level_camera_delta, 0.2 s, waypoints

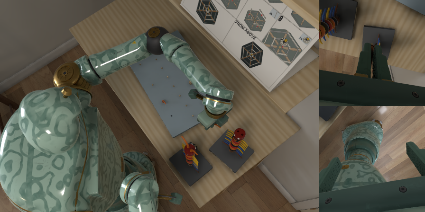R -125 894 71, 0 100 0, 10 0 -99, 110. L 80 946 327, -1 100 -1, 78 2 62, 5. Base. Camera 1187, -10 92 39, 99 11 0

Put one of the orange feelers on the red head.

R500500500500500500500 L542460472498494497495 B500500500
